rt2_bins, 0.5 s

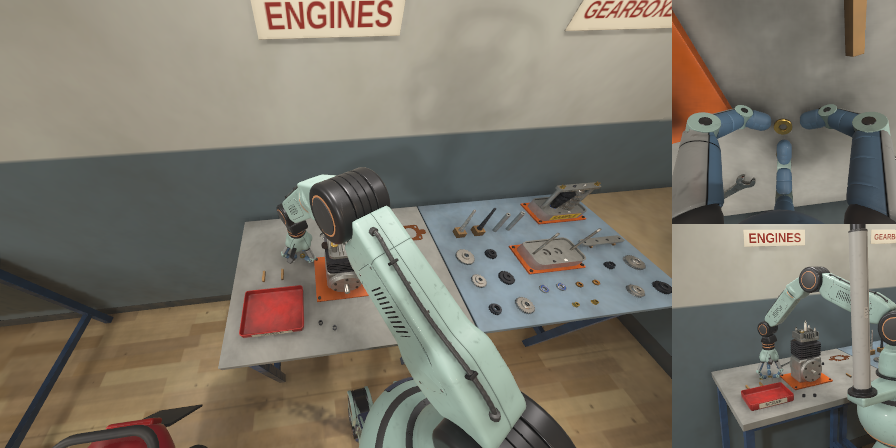R 526 263 0, 0 0 -100, 74 67 0, 35, tips 0 -24 132, 24 14 132, -21 12 133. Base. Head -8 50. Camera 47 199 744, 64 -9 -77, -14 -99 0

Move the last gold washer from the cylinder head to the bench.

0 128 128 148 128 128 128 210 128 130 128 125 127 127 130 126 127 128 128 128 128 128
